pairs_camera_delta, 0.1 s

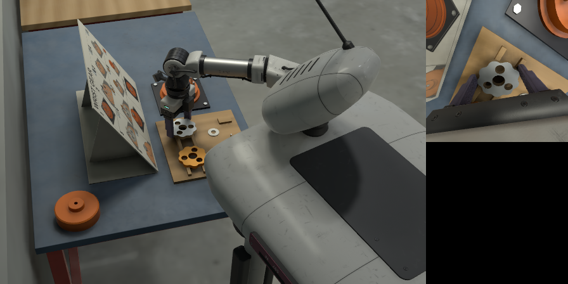R -100 -51 1771, -1 73 68, 52 -58 63, 81. Base. Camera 1208, 2 -73 -68

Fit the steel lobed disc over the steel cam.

position x=+0 y=-8 z=-8 grip=-10
